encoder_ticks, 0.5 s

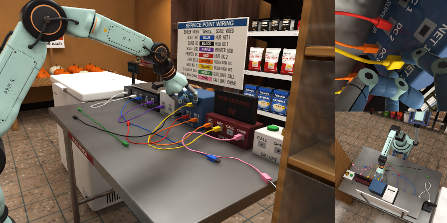R joints 2 11 86 2 31 -2, 666 -12 908, 61 0 -79, 79 -1 61, 33, tips 0 28 102, 18 13 148, -19 13 148. Torso joints 30. Base. Camera 31 -738 1153, 57 77 -28, 81 -59 1
2066,2168,3030,2076,2406,2022,33,0,28,102,18,13,148,-19,13,148,30,0,0,2048

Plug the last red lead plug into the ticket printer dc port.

2087,2039,3173,2304,2438,1659,34,0,28,102,20,12,147,-19,12,147,30,0,0,2048
